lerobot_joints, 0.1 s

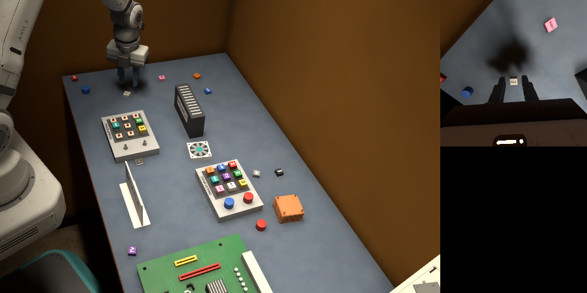R joints -22 38 107 0 35 -14, 538 193 47, -1 0 -100, 59 -80 0, 32. Torso joints 495. Camera -57 -707 880, 54 45 -71, 73 -68 12
{"j1.pos": -22.0, "j2.pos": 38.3, "j3.pos": 107.5, "j4.pos": 0.0, "j5.pos": 34.7, "j6.pos": -14.4, "grip.pos": 29, "t1.pos": 494.8}

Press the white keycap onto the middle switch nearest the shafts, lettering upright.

{"j1.pos": -22.0, "j2.pos": 38.3, "j3.pos": 107.6, "j4.pos": 0.1, "j5.pos": 34.5, "j6.pos": -14.4, "grip.pos": 29, "t1.pos": 494.8}
